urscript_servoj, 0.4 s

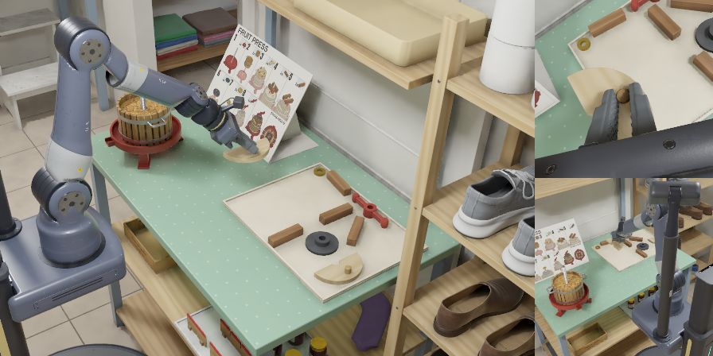R joints -1 21 105 -55 20 70, 564 -50 1050, 66 -26 -71, -37 -93 0, 15. Torso joints 523. Base. Camera -313 -1351 2093, 47 66 -59, 82 -57 2
servoj([-0.0220, 0.3645, 1.8294, -0.9548, 0.3455, 1.2135])
rq_move(221)
set_torso([0.523])
set_base([0.000, 0.000, 0.0000])

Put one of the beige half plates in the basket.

servoj([-0.3066, 0.3064, 1.8763, -1.0280, 0.5454, 1.4812])
rq_move(255)
set_base([0.000, 0.000, -0.0002])
